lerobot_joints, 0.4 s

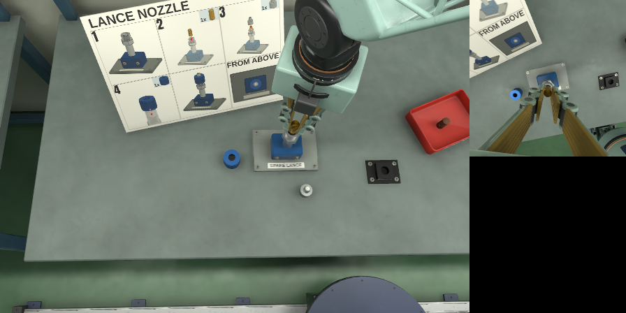R joints -32 30 121 0 30 -127, 564 338 188, 0 0 -100, -36 -93 0, 17. Torso joints 161. Camera 276 473 894, 30 -1 -96, -3 -100 0
{"j1.pos": -32.2, "j2.pos": 29.6, "j3.pos": 120.6, "j4.pos": 0.3, "j5.pos": 29.9, "j6.pos": -126.8, "grip.pos": 9, "t1.pos": 160.9}

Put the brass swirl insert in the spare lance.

{"j1.pos": -32.3, "j2.pos": 30.4, "j3.pos": 120.9, "j4.pos": 0.2, "j5.pos": 28.9, "j6.pos": -126.7, "grip.pos": 6, "t1.pos": 160.9}
